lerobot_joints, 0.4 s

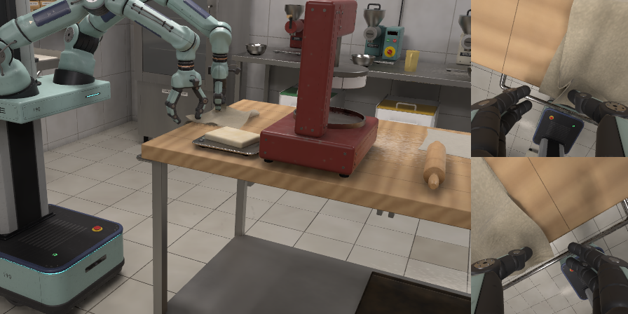R joints -44 71 -41 63 4 73 117, 686 70 901, 3 3 -100, -58 -81 -4, 64, tips 0 -43 176, 15 44 178, -15 43 178. L joints -17 54 -37 73 -13 68 86, 698 304 907, -3 7 -100, 41 -91 -8, 67, tips 0 45 176, 15 -45 178, -15 -45 178. Torso joints 511. Camera 1609 -1515 1384, -39 86 -33, 90 43 5
{"right_j1.pos": -44.0, "right_j2.pos": 70.6, "right_j3.pos": -41.2, "right_j4.pos": 63.2, "right_j5.pos": 4.3, "right_j6.pos": 72.6, "right_j7.pos": 116.8, "right_grip.pos": 42, "right_thumb_x.pos": 0.0, "right_thumb_y.pos": -43.1, "right_thumb_z.pos": 176.3, "right_index_x.pos": 15.2, "right_index_y.pos": 43.5, "right_index_z.pos": 178.3, "right_middle_x.pos": -15.2, "right_middle_y.pos": 42.6, "right_middle_z.pos": 178.0, "left_j1.pos": -16.8, "left_j2.pos": 53.7, "left_j3.pos": -36.6, "left_j4.pos": 73.4, "left_j5.pos": -13.2, "left_j6.pos": 68.0, "left_j7.pos": 86.3, "left_grip.pos": 44, "left_thumb_x.pos": 0.0, "left_thumb_y.pos": 45.3, "left_thumb_z.pos": 176.4, "left_index_x.pos": 15.2, "left_index_y.pos": -44.7, "left_index_z.pos": 178.2, "left_middle_x.pos": -15.2, "left_middle_y.pos": -44.7, "left_middle_z.pos": 178.3, "t1.pos": 511.1}

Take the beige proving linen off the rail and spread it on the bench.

{"right_j1.pos": -43.7, "right_j2.pos": 67.2, "right_j3.pos": -38.8, "right_j4.pos": 70.2, "right_j5.pos": 10.6, "right_j6.pos": 61.7, "right_j7.pos": 116.2, "right_grip.pos": 33, "right_thumb_x.pos": 0.0, "right_thumb_y.pos": -37.4, "right_thumb_z.pos": 176.6, "right_index_x.pos": 15.2, "right_index_y.pos": 35.5, "right_index_z.pos": 178.1, "right_middle_x.pos": -15.2, "right_middle_y.pos": 35.3, "right_middle_z.pos": 178.1, "left_j1.pos": -16.8, "left_j2.pos": 54.4, "left_j3.pos": -36.9, "left_j4.pos": 73.1, "left_j5.pos": -13.5, "left_j6.pos": 68.2, "left_j7.pos": 86.7, "left_grip.pos": 42, "left_thumb_x.pos": 0.0, "left_thumb_y.pos": 40.9, "left_thumb_z.pos": 176.0, "left_index_x.pos": 15.2, "left_index_y.pos": -45.7, "left_index_z.pos": 178.1, "left_middle_x.pos": -15.2, "left_middle_y.pos": -45.4, "left_middle_z.pos": 178.0, "t1.pos": 510.7}
